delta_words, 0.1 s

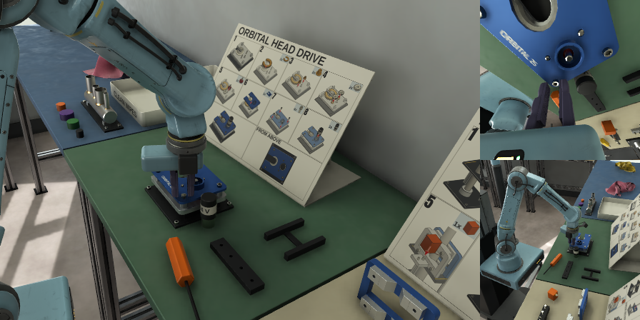R -72 468 657, 1 100 0, 99 -1 17, 16. Base. Camera 542, 3 52 85, 100 -5 0

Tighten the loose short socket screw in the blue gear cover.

R left 1 up 2 away 3 ccw 27 B500500500
